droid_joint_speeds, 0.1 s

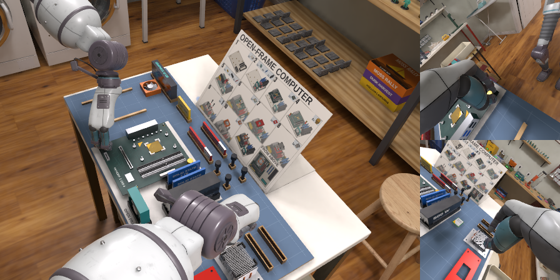R joints 134 70 -124 100 -95 38 -166, 751 -429 183, 0 0 -100, 95 32 0, 10, tips 21 36 154, 24 79 155, 9 54 93. L joints 106 42 -104 103 114 -52 -66, 591 49 49, 0 0 -100, 38 93 0, 3, tips 27 -47 152, 35 -72 155, 8 -68 153. Torso joints 469. Camera 501 -738 926, 33 58 -75, 91 -41 8

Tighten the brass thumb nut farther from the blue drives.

[0.00, 0.00, 0.00, 0.00, 0.00, 0.00, 0.00, 0.92, 0.000, 0.000, 0.000, 0.000, 0.000, 0.000, 0.000, 0.000, 0.000, -0.04, -0.05, 0.06, -0.08, 0.09, -0.20, -0.29, 1.00, -0.010, -0.001, -0.005, 0.000, 0.000, 0.000, 0.000, 0.000, 0.000, 0.000]
